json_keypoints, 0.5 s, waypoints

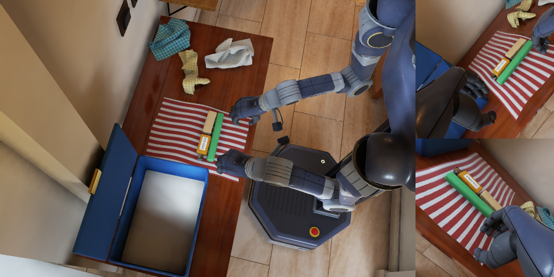R 373 -27 39, -1 0 -100, 99 16 -1, 32, tips 15 25 124, 21 71 125, 4 73 125, -12 74 122, -28 76 109. L 375 177 134, 1 0 -100, -94 34 -1, 36, tips 15 -22 124, 21 -72 126, 4 -72 125, -13 -73 122, -27 -75 109. Base. Camera 402 538 1233, 7 -37 -93, -97 -23 2
{"right": {"points": [374.0, -26.8, 158.6, 347.4, -31.0, 38.7, 399.2, -22.8, 38.4], "thumb": [15.4, 24.6, 124.1], "index": [21.0, 71.4, 125.1], "middle": [4.4, 72.6, 125.1], "ring": [-12.3, 73.9, 121.8], "little": [-27.9, 75.7, 109.4]}, "left": {"points": [374.1, 177.8, 253.8, 349.3, 186.9, 133.5, 401.5, 168.0, 134.1], "thumb": [15.2, -21.8, 124.3], "index": [20.8, -72.3, 125.5], "middle": [4.0, -72.3, 125.3], "ring": [-12.7, -73.2, 121.5], "little": [-27.3, -74.7, 109.5]}, "base": [0.0, 0.0, 0.000]}

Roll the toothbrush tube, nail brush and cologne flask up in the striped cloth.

{"right": {"points": [374.8, -26.8, 147.4, 346.0, -31.3, 27.6, 402.3, -22.3, 27.2], "thumb": [15.3, 19.8, 124.5], "index": [21.0, 73.8, 125.4], "middle": [4.4, 72.0, 124.8], "ring": [-12.3, 74.6, 121.8], "little": [-27.8, 76.1, 109.5]}, "left": {"points": [373.8, 177.9, 253.4, 349.1, 186.9, 133.1, 401.2, 168.2, 133.7], "thumb": [14.8, -22.0, 124.3], "index": [20.8, -71.7, 125.5], "middle": [4.0, -72.0, 124.8], "ring": [-12.7, -73.1, 121.5], "little": [-27.2, -74.6, 109.5]}, "base": [-0.1, 0.2, 0.000]}
